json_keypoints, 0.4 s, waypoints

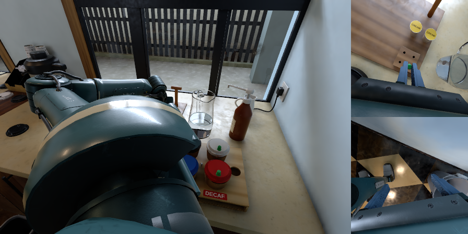R 91 -359 488, 0 -1 -100, 2 -100 1, 110. L 214 687 966, 18 38 -91, 92 -40 1, 11. Base. Head 70 36. Camera 59 82 1416, 28 76 -59, 94 -34 0
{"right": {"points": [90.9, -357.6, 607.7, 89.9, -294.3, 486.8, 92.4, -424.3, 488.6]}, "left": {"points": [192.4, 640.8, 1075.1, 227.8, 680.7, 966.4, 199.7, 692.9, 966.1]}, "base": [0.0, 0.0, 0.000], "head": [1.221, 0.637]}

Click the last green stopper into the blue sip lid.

{"right": {"points": [90.9, -357.9, 607.9, 89.8, -294.7, 486.9, 92.3, -424.6, 488.8]}, "left": {"points": [171.5, 605.3, 1098.1, 223.0, 616.2, 989.4, 210.6, 639.9, 989.2]}, "base": [0.1, 0.0, 0.000]}
